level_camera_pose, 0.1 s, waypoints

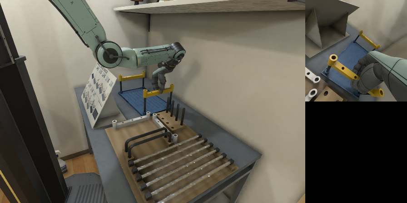R 58 372 857, 7 99 -10, -56 12 82, 15, tips 19 39 148, 30 73 150, 9 73 150, -13 51 68. Base. Camera 524, 2 46 89, 100 -5 0
R515593464507599490444512582015t500500500i500500500m500500500r500500500 B500500500

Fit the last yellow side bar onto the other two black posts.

R515593464508599490445513583001t500516496i499491497m499492497r500499500
